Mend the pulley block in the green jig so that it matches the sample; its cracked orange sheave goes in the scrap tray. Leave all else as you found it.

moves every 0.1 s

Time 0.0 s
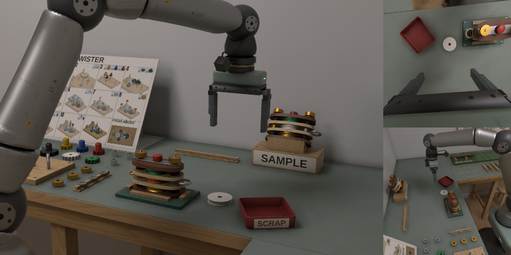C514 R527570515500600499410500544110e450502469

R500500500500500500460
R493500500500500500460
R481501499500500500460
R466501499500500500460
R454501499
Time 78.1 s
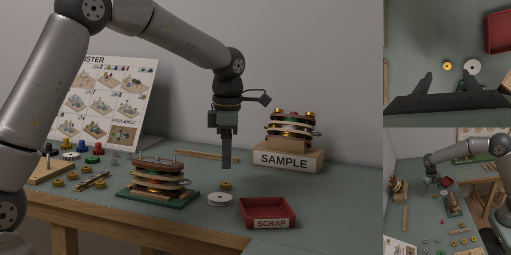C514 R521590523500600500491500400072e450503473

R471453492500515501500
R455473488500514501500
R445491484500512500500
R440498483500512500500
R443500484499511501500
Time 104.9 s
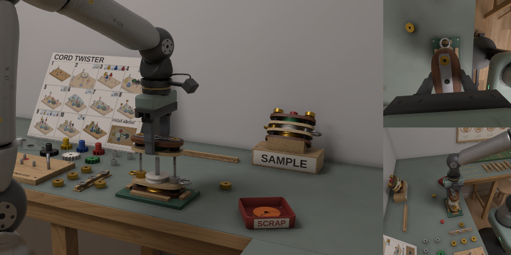C514 R482582511500600500458500409057e422492451

R500506500
R500506500
hold
R500501500
hold
hold
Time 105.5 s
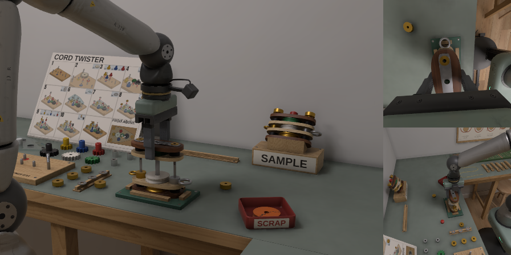C514 R482585511500600500458500409057e423492452

R500505500
R500510500
R499513500
R500512500
R500512500
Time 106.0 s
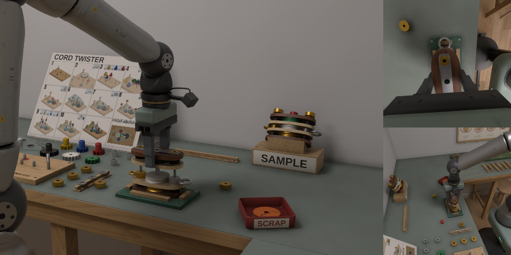C514 R482590511500600500458500409057e424492453

R500512500
R500512499
R500511500
R500507500
hold
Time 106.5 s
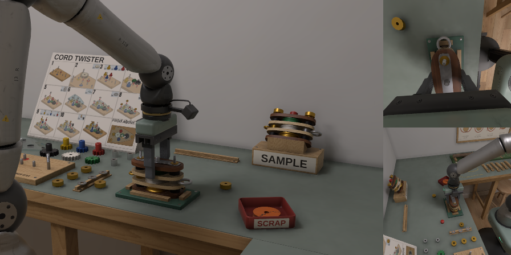C514 R482596511500600500458500409057e426493455

hold
R500501500500500500515
hold
hold
hold
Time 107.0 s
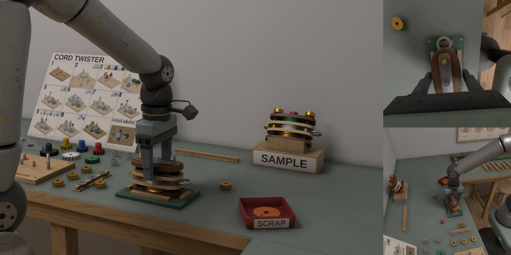C514 R482596511500600500458500409072e427493455

R500494500
R500482500
R503471501500498500500
R509463503500494500500
R523469507500492500468
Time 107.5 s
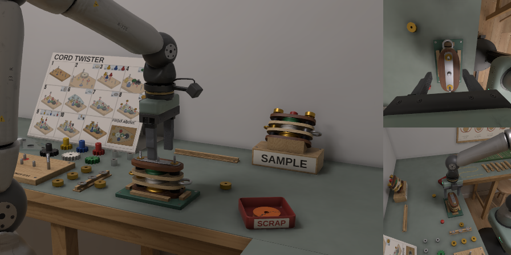C514 R485582512500600500463500407071e424492453

R539483511500490500500
R551496514500489500500
R554500515500490500500
R552504515500489500500
R550510515500488500500
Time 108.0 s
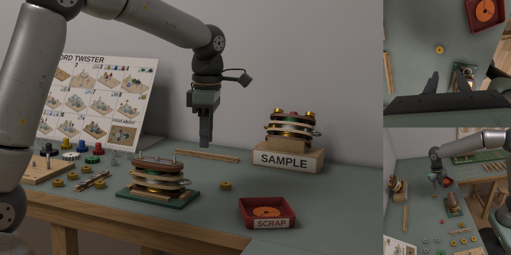C514 R512581520499600500483500401040e442498464

R540522511500488499500
R525537507500489499500
R510539503501491499500
R503531501501494500500
R500518500500497500500
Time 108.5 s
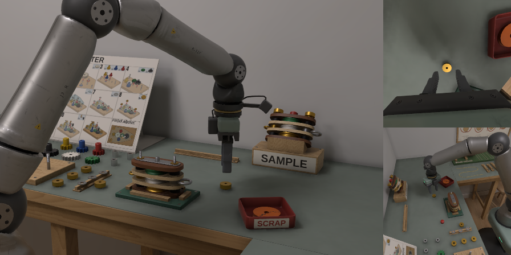C514 R522598523499600500500500400040e456505471

R500509500
R499502500500499499500
hold
hold
hold
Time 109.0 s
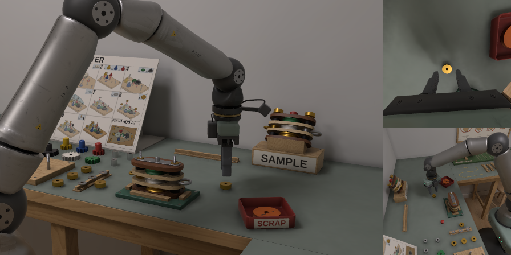C514 R521599523500600500501500400040e456505471

R500512500
R500523500
R501524501
R500516500
R500508500
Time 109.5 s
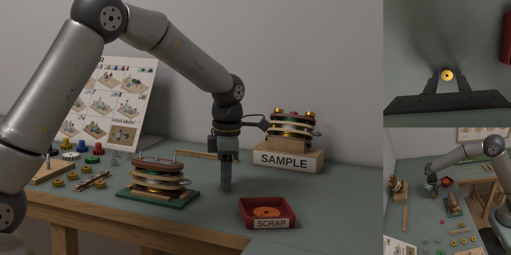C514 R521608523500600500501500400040e459507473

R500503500
hold
hold
R500499500500500500460
hold
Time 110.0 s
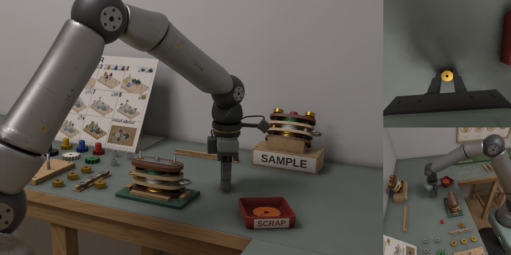C514 R521609523500600500501500400026e459507473

hold
hold
R500498500
R500487500500499500500
R500473500500498500500
R500457500500495500500
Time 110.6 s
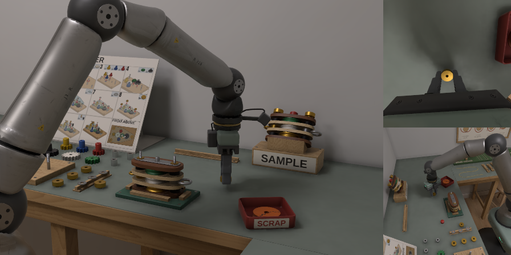C514 R521603523500600500502500400026e457506472

R499446500500492500500
R495443497500490500500
R488447493500489500500
R471463485500489501500
R456481477500489501500
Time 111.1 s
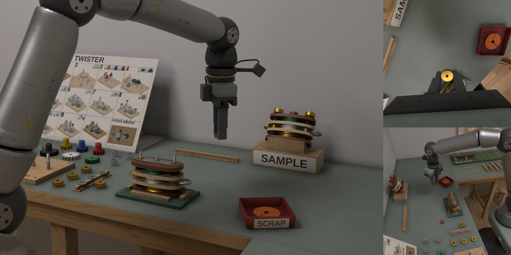C514 R515576519500600500521500402026e446499463

R451493473500490500500
R452499474500491500500
R463501481499493501500
R476500487499496501500
R488501493500498500500
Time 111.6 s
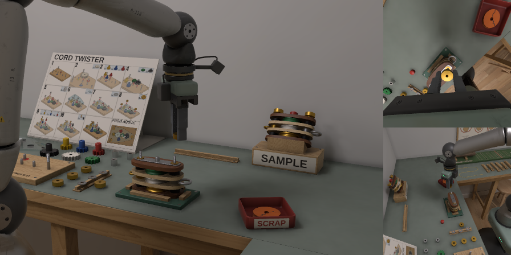C514 R493574508500600500535500406026e425492452

R494500497500499500500
hold
R500500500
hold
hold
hold
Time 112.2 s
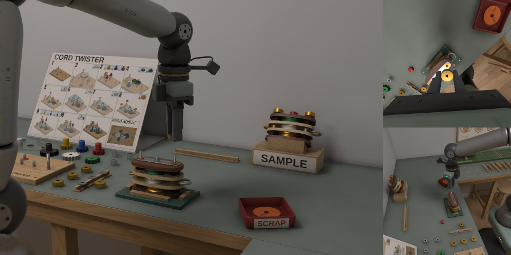C514 R491574507500600500536500407026e424492451

R500511500
R500522500
R500523500
R500518500
R500515500
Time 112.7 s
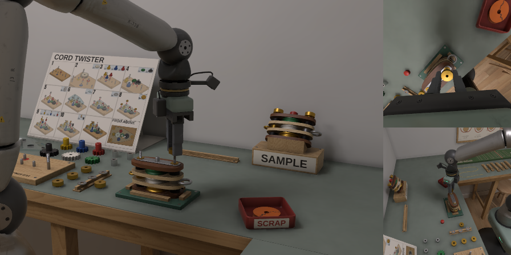C514 R492583507500600500536500407026e426492453

R500512500
R499506500
R500501500
hold
hold
R500501500500524500500
